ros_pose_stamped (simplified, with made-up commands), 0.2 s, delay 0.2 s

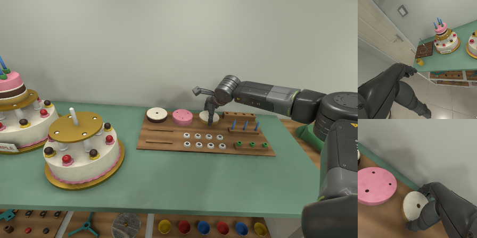R 567 -553 28, 0 0 -100, 83 -56 0, 80, tips 15 1 125, 21 96 125, 4 97 125, -12 92 121, -28 104 102. L 462 371 356, 0 0 -100, -100 0 0, 96, tips 15 12 123, 21 -106 124, 4 -106 125, -13 -107 122, -28 -104 102. Base. Head -35 30. Camera 140 -52 475, 63 -50 -59, -57 -82 8
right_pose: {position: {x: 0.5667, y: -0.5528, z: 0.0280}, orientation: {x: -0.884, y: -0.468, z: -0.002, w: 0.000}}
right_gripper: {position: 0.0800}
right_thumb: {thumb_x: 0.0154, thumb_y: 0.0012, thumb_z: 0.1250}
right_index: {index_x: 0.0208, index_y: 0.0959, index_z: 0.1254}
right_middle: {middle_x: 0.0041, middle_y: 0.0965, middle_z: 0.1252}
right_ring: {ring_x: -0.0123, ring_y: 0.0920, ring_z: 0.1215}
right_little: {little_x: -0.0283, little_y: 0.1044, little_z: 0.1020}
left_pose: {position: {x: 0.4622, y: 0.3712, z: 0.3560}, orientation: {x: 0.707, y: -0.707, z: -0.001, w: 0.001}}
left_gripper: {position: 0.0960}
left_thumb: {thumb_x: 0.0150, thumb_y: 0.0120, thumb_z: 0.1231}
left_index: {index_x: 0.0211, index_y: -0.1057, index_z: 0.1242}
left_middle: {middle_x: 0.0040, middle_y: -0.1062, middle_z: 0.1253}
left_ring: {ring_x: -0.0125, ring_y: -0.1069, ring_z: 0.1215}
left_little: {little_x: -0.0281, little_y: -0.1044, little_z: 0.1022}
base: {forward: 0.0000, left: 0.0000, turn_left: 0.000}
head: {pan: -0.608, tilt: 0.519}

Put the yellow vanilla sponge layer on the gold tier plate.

right_pose: {position: {x: 0.5676, y: -0.5378, z: 0.0701}, orientation: {x: -0.881, y: -0.474, z: -0.002, w: 0.001}}
right_gripper: {position: 0.0650}
right_thumb: {thumb_x: 0.0155, thumb_y: 0.0148, thumb_z: 0.1251}
right_index: {index_x: 0.0208, index_y: 0.0871, index_z: 0.1265}
right_middle: {middle_x: 0.0041, middle_y: 0.0899, middle_z: 0.1251}
right_ring: {ring_x: -0.0123, ring_y: 0.0901, ring_z: 0.1215}
right_little: {little_x: -0.0284, little_y: 0.1042, little_z: 0.1020}
left_pose: {position: {x: 0.4619, y: 0.3710, z: 0.3562}, orientation: {x: 0.707, y: -0.707, z: 0.000, w: 0.002}}
base: {forward: -0.0002, left: -0.0001, turn_left: 0.000}
